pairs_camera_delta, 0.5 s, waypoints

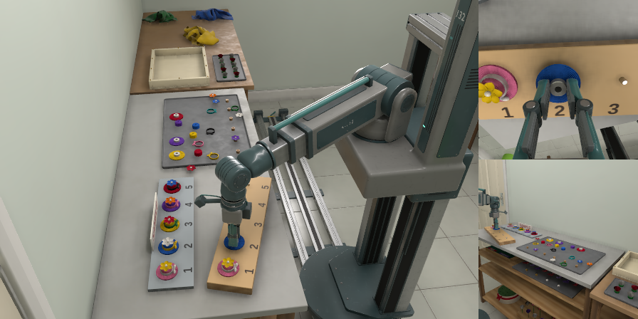R -14 219 1197, 1 81 59, 18 -59 79, 22. Base. Camera 944, 0 -80 -59

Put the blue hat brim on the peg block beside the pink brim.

position x=+0 y=+7 z=+5 rotation rx=+0.1 ry=-0.4 rz=-0.3 grip=-22
